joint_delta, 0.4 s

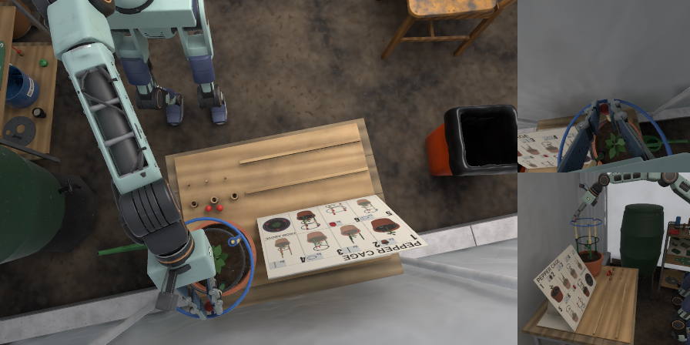R joints -8 50 18 48 -21 42 10, 831 224 410, 64 17 -75, 26 -97 0, 19. Torso joints 406. Base. Camera 688 327 1097, -17 0 -99, 3 100 0

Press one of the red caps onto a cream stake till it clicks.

R500500499504500495501481
